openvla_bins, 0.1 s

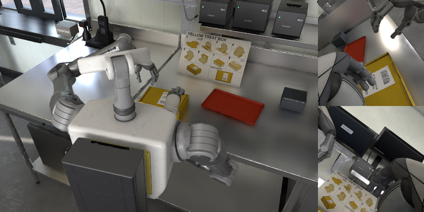R 83 -31 1327, 33 -8 94, 19 -97 -15, 53, tips 13 16 134, 25 86 135, 7 86 135, -11 86 131. L -68 -131 1438, 1 80 60, -98 -12 18, 53, tips 13 -16 134, 25 -86 135, 7 -85 135, -11 -86 131. Base. Camera 973, -1 -78 -62

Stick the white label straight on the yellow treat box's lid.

128 128 128 128 128 128 131 128 128 128 128 128 128 128 128 128 128 128 128 136 134 126 128 128 128 108 128 124 128 128 131 128 128 131 128 128 131 128 128 128 128
